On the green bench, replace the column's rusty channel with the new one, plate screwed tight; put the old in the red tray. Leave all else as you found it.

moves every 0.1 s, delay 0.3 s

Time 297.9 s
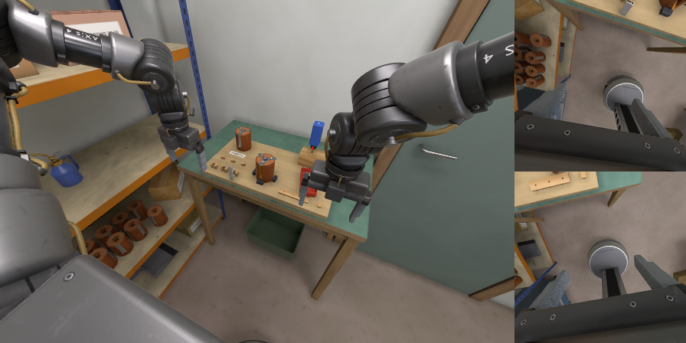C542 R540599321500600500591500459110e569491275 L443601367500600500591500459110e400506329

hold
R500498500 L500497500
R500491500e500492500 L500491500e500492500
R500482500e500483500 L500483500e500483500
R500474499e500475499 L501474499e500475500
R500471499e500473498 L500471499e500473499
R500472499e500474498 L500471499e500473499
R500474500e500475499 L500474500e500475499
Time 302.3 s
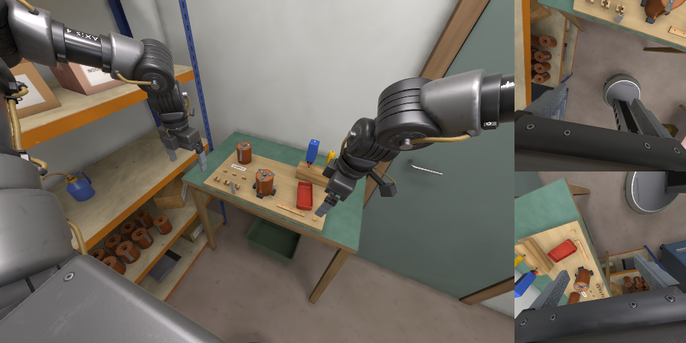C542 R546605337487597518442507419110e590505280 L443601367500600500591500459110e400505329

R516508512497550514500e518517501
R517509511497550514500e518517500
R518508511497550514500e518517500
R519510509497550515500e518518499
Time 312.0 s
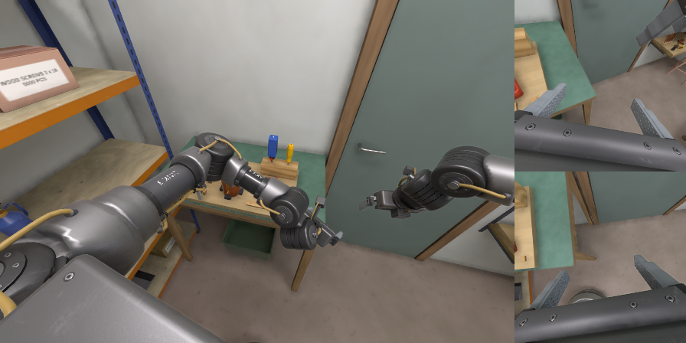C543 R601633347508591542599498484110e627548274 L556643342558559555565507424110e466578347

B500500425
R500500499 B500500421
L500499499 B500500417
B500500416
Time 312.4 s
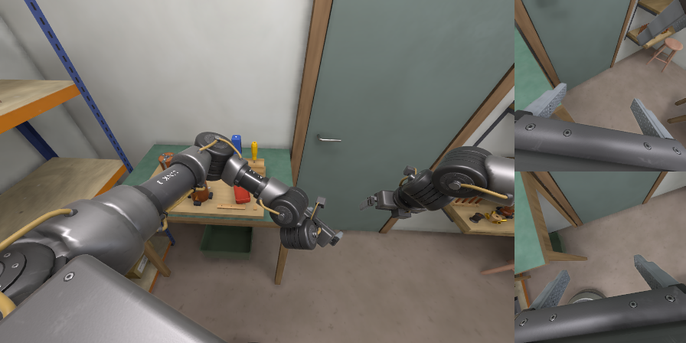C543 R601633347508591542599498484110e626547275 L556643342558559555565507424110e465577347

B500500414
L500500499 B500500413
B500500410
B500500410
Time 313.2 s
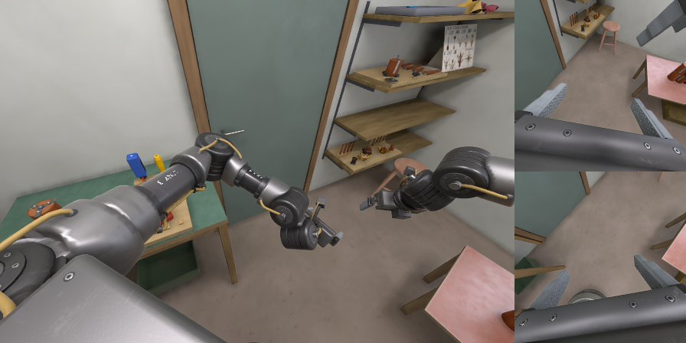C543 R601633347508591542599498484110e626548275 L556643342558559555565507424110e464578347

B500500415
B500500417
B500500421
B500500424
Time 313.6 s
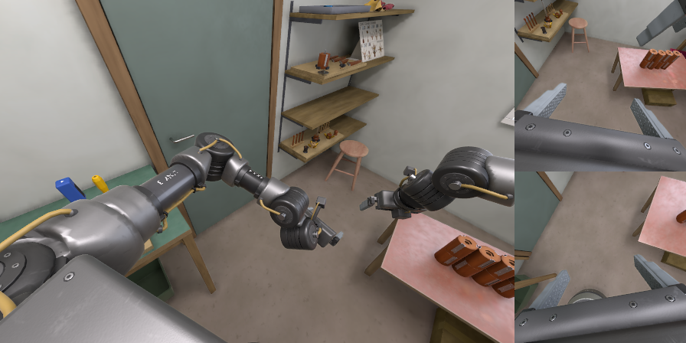C543 R601633347508591542599498484110e628548271 L556643342558559555565507424110e469578348

B500500428
B500500432
B500500435
B500500440
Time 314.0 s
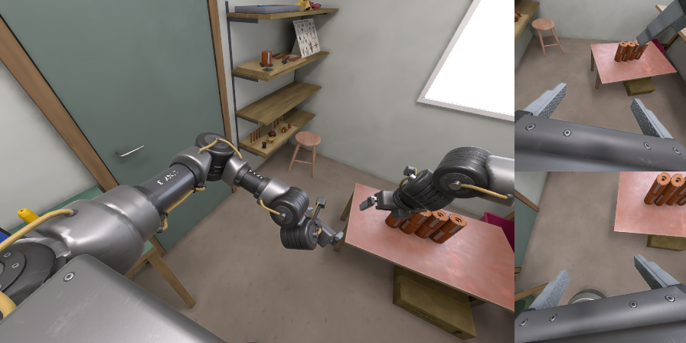C542 R601633347508591542599498484110e628548271 L556643342558559555565507424110e468578348

L499500500 B500500447
R499500501 B500500451
B500500457
B500500462
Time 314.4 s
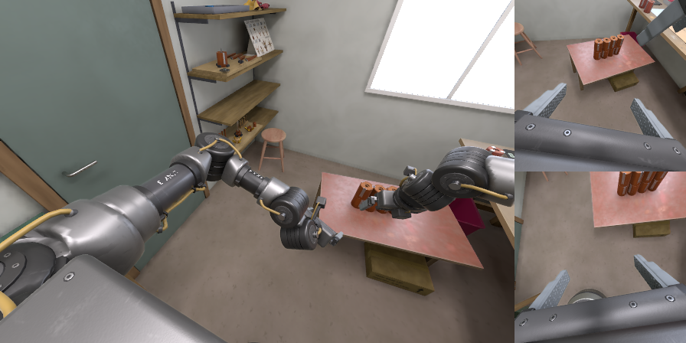C542 R601633347508591542599498484110e627548274 L556643342558559555565507424110e466578348

B500500469
R499499500 L499499500 B500500475
B500500481
R498499501 B500500488
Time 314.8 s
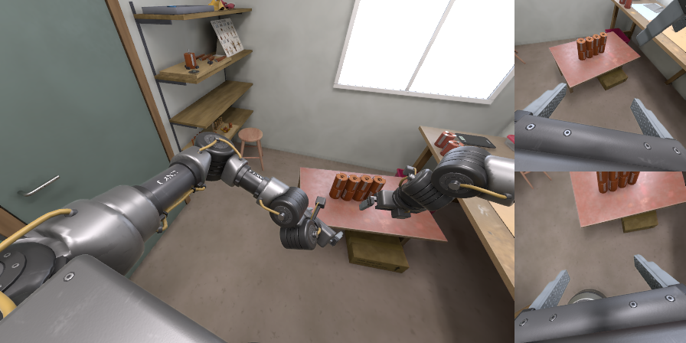C542 R601633347508591542599498484110e627548273 L556643342558559555565507424110e467578348

R498500501 L498500501 B500500494
B495500499
B486500501
B473500501
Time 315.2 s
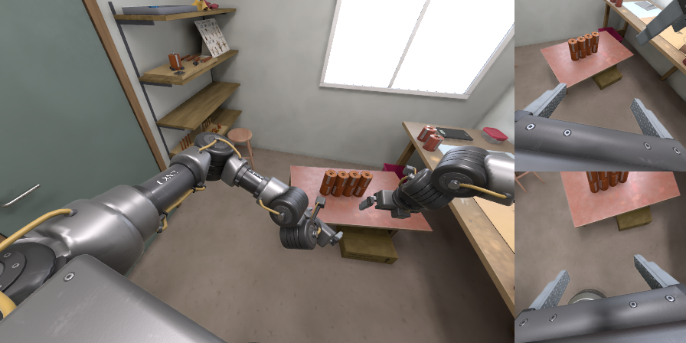C542 R600633347508591542599498484110e627548272 L556643342558559555565507424110e468578348

B461500501
B451500501
B443500502
B436500502
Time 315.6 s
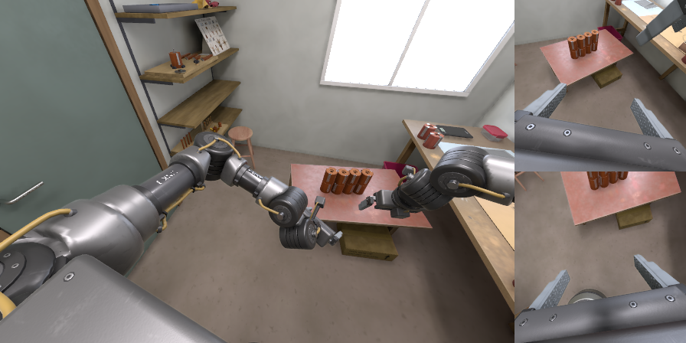C543 R600634346508591541599498484110e627547271 L555644341558560555565506424110e468577348

B432500502
B432500501
B434500501
B438500501
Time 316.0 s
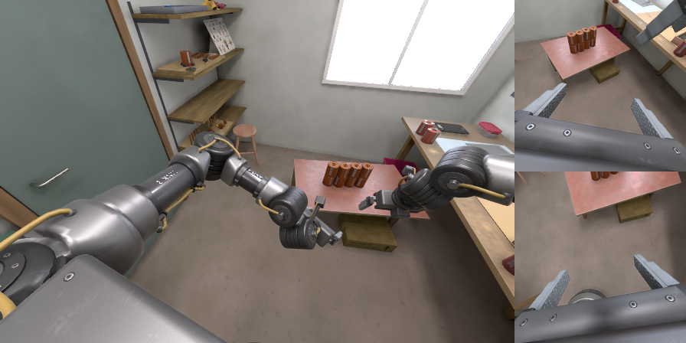C542 R600633347508591542599498484110e628548271 L555643342559559555565507424110e468577348

B443500502
B451500501
B462500501
B474500501
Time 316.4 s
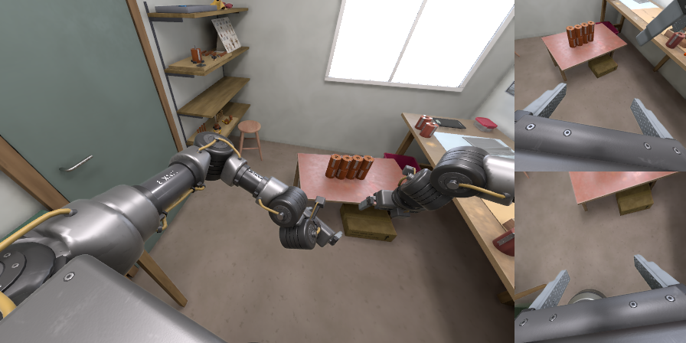C542 R600633347508590542599498484110e629548275 L555643343559559555565507424110e469577352

B486500501
B496500501
B501500505
B501500511
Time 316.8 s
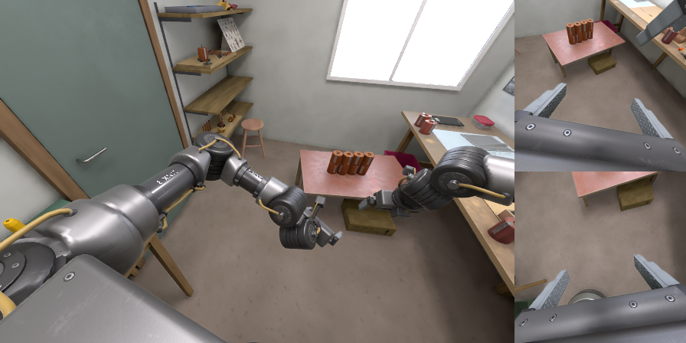C542 R600632348508590542599498484110e628548273 L556643343559559556565507424110e469578350

B500500518
B500500524
R497498499 B500500530
L499500500500499500500 B500500535
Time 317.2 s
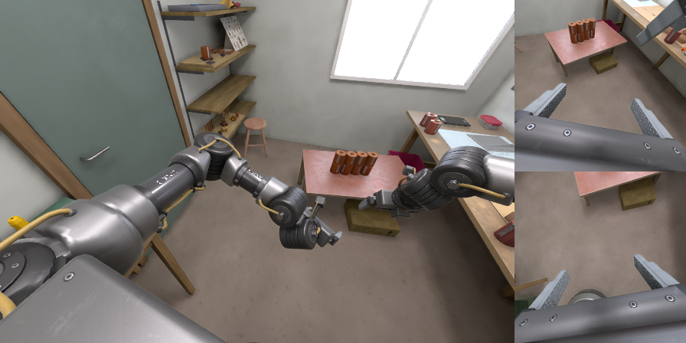C543 R600633347508591541599499484110e627548270 L555643342558560555565507424110e468577348

L499501502 B500500540
B500500546
R499500500 B500500552
R498499500 B500500556
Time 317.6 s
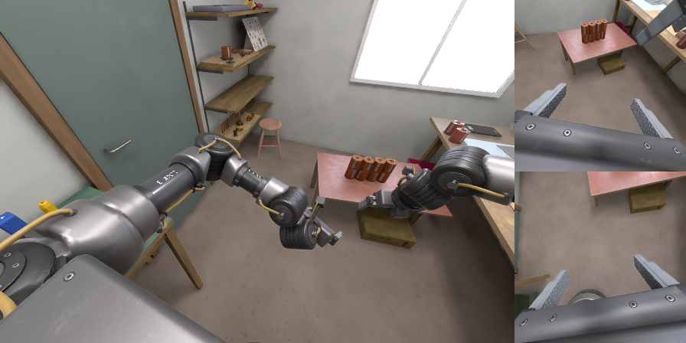C542 R600633347508591542599498484110e628548270 L555643342558559556565507425110e470578349

B500500560
B500500564
B500500568
R500500500 B500500572
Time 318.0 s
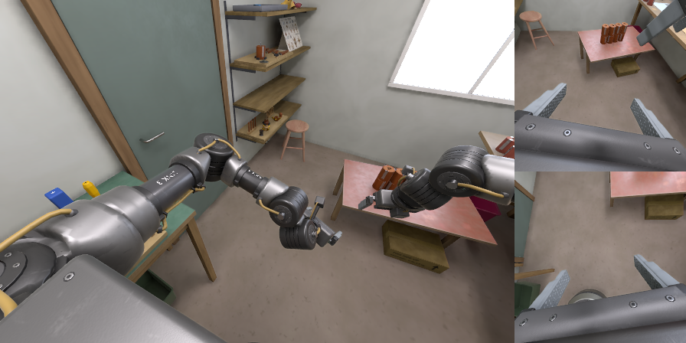C542 R600633347508591542599498484110e628548269 L555643343558559556566507425110e471578349

R499500500 L499500500 B500500576
B500500579
R498499500 B500500582
B500500584
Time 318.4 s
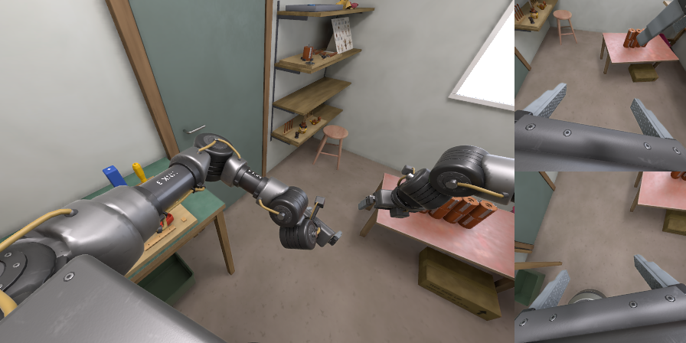C542 R600633347508591542599498484110e628548268 L555643342558559556566507425110e471578349

B500500587
B500500588
B500500589
L499499500 B500500589
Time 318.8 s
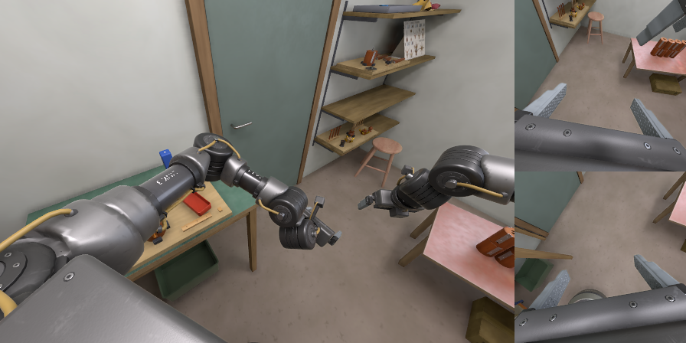C543 R600633348508591541599498484110e629548268 L555643343558559556566507425110e472578349

B500500590
B500500590
B500500589
B500500588
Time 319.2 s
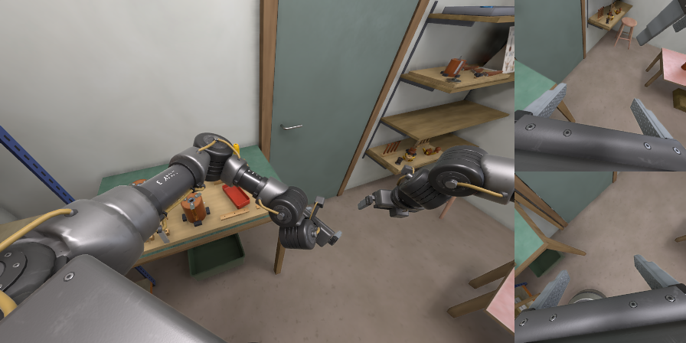C543 R600633348508591541599498484110e629548267 L555643343558559556566507425110e472578349

B500500588
B500500586
B500500584
B500500582
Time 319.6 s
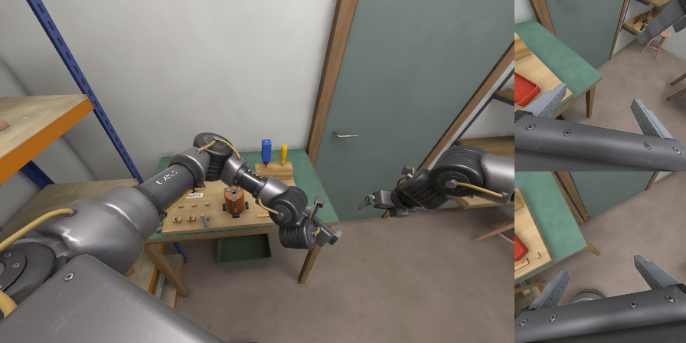C543 R600633348508591541599498484110e628548267 L555643343558559556566507425110e472578349

B500500579
B500500576
B500500572
B500500568
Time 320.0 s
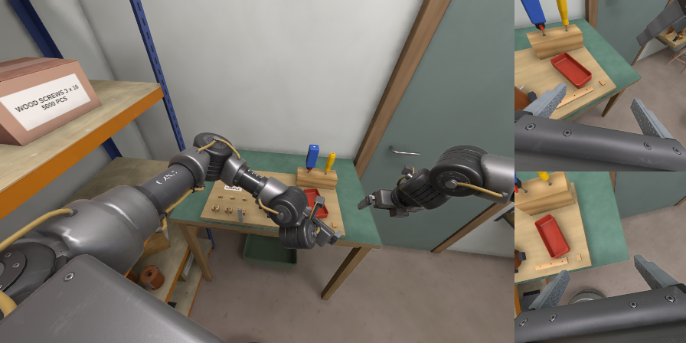C543 R600633348508591541599498484110e628548268 L555643343558559556566507425110e471578349

L501500499 B500500563
B500500559
R501500499 B500500555
B500500550
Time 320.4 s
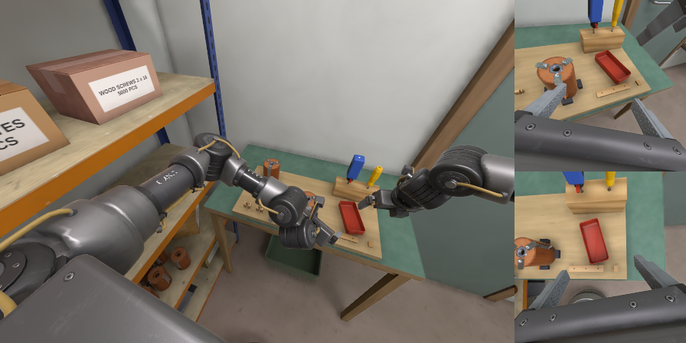C543 R600633348508591541599498484110e628548269 L555643343558559556566507425110e471578349

B500500545
B500500540
B500500535
B500500529
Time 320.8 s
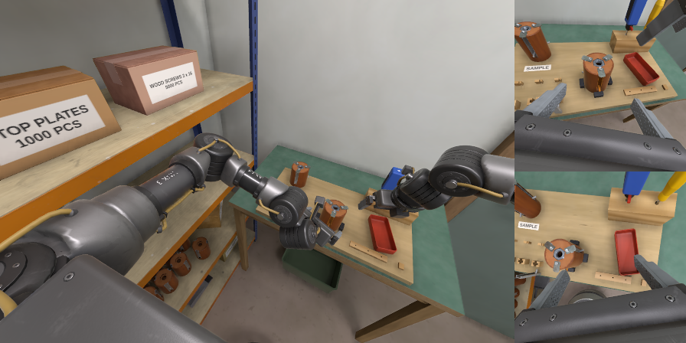C543 R600633347508591541599498484110e628548270 L555643343558559556566507425110e470578348

R501500499 L501500499 B500500523
B500500517
R502500498 B500500511
L501499499
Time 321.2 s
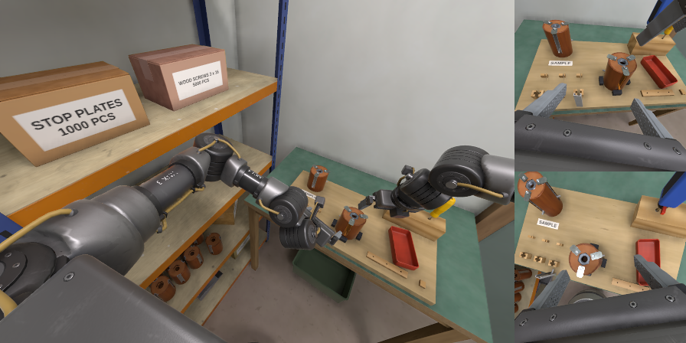C543 R600633347508591541599498484110e628548271 L555643342558559556566507425110e469578348

hold
hold
hold
R499499500
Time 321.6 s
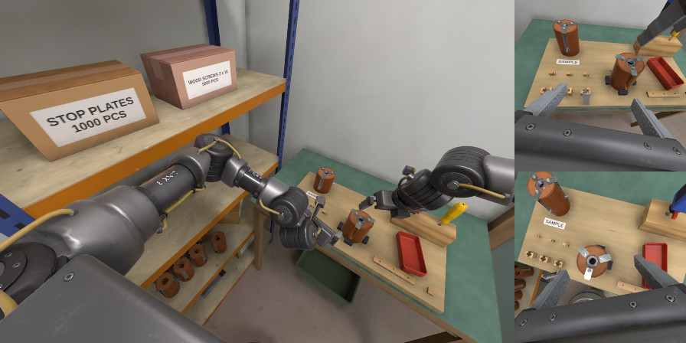C542 R600633347508591542599498484110e628548271 L555643342558559556566507425110e468578348

hold
hold
R500500500
hold
hold
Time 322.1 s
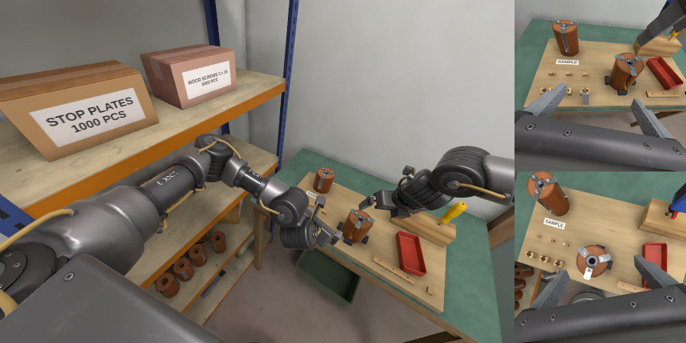C542 R600633347508591542599498484110e627548271 L555643342558559556566507425110e468578348

R508497502501502500465 L505492499500501499472
R518494504502505499500 L511483497499503498500
R536488509504510499500 L523470494499505497500e509486501
R551485512505515499500 L532463492499507496500e513480500
R566483515507519499500 L538466491499508496500e516479499
R572485516507520498500 L536477491498508496500e512484500
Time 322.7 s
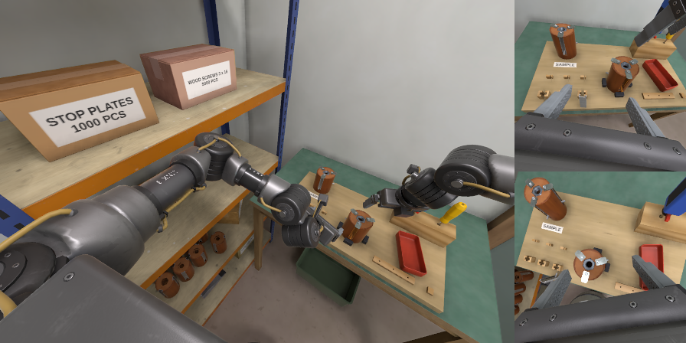C543 R604631348510590543598498480097e628547271 L558639342560559554564505423085e469577348

R571488516507520497500 L524489494499506497500
R565492516507519497500 L509496498
R550495512506515497500
R533497508504510498500
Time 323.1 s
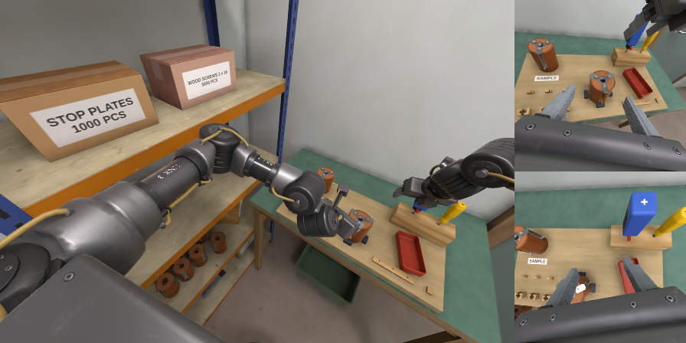C542 R628626354522586546591499458075e631547267 L571628339568557547556501417082e473571348

R516498504
hold
hold
R500500500
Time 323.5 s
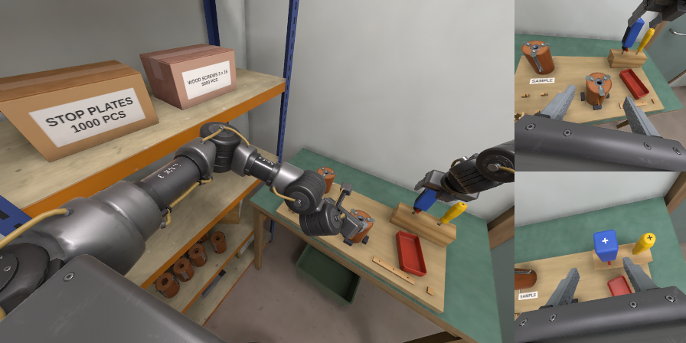C543 R647624358533582546581500442075e632549267 L572628338569556546555500417082e474570348

hold
hold
R504504503501501500500
R509509506501502500500
R517518512500504499500e487512513
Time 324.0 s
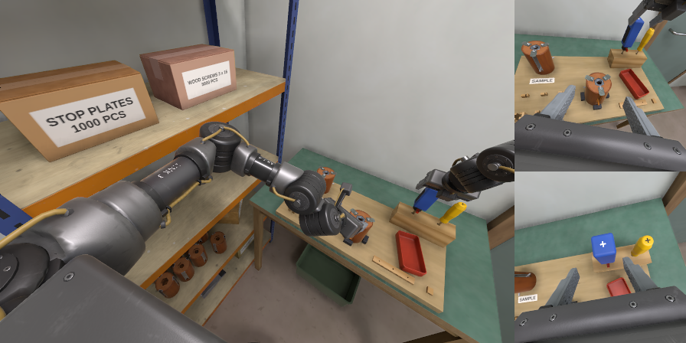C542 R647624358533582547581500442075e631549267 L572628338569556546555500417082e474570348

R521524516500504499500e483518521
R521529519500503500500e477523524
R517529518500502500500
R512523514
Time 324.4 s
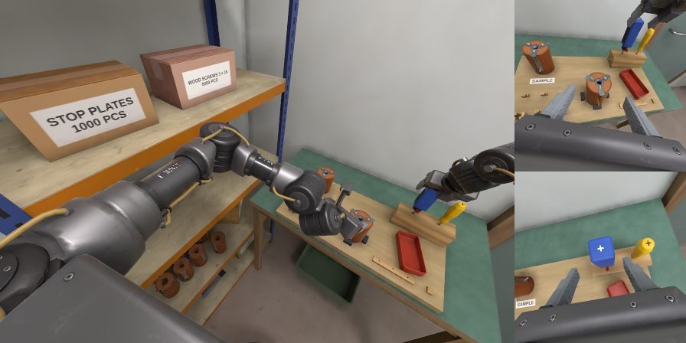C542 R651627361535582546580500440075e629552270 L572628338569556546555500417082e474570348

R507515509501500499460 L500499499
R504507504501500500460
R501502501500500500460
R500500500500500500460
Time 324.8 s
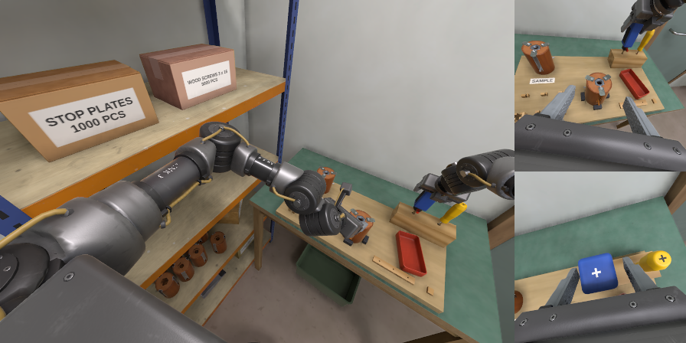C543 R657637367536582545578500437075e621561278 L572628338569556546555500417082e474570347

R500500500500500500460
R500500500500500500460
R500499500500500500490
R500494500500500500490
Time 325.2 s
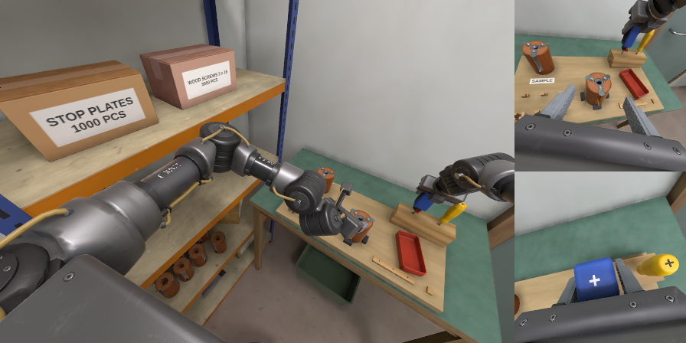C542 R658639368536582545578500437043e619563280 L572628338569556546555500417082e474570348

R500486500500500500490
R500471500
R499459499
R499453499
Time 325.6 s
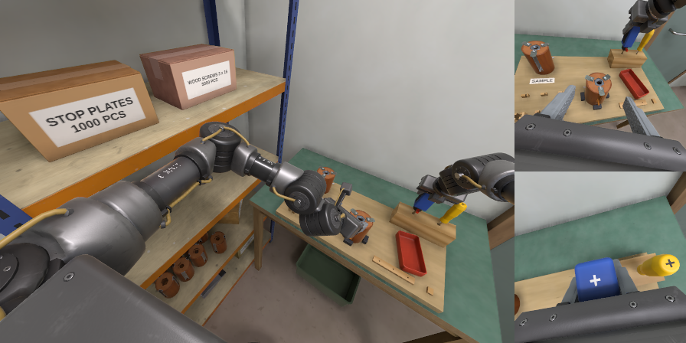C543 R658639368536582545578500437042e619562279 L572628338569556546555500417082e474570348

R499457499
R499468499
R498480499
R493488499500497500500
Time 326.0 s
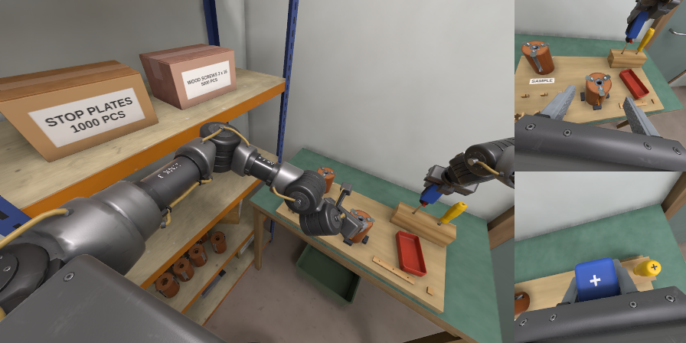C543 R658626368536582545578500437041e621555278 L572628338569556546555500417082e474570348

R485493497500492500500e511489489
R469493493500484500500e520485478
R455490489500477500500e524483473
R442487486500470500500e525484470
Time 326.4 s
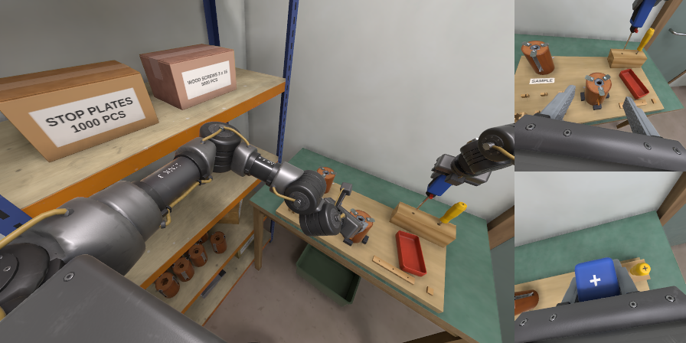C543 R658617368536582545578500438041e622549277 L572628338569556546555500417082e474570348

R435486485500466500500e521485472
R430486484500465500500e517488476
R429486484500464500500e511488483
R431487484500465500500e507490488
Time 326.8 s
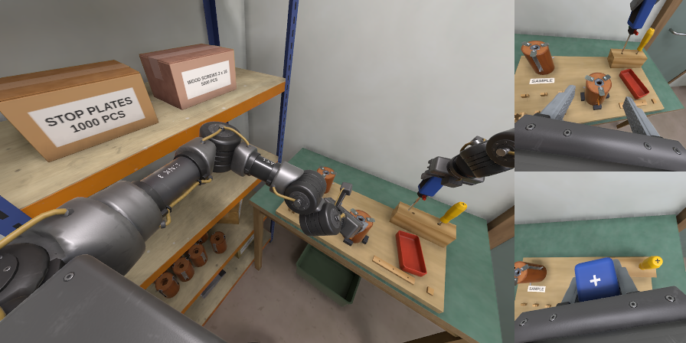C543 R643614365523581553592500461041e630543268 L572627338569556546555500417082e474570348

R435489483500466500500e504492492
R441495484500469500500e501495497
R448499486500473501500
R455504488499477501500
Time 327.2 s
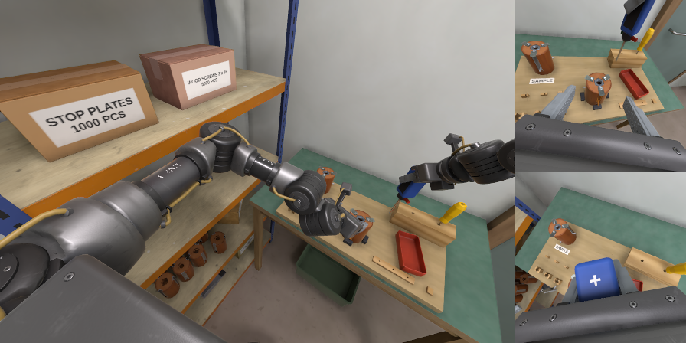C542 R617610359498581558600499506041e635539260 L572628338569556546555500417082e474570348

R461506490500480500500 L501500501
R470505492500484500500 L506500504
R480503494500489500500 L513499507
R490500497 L523498512
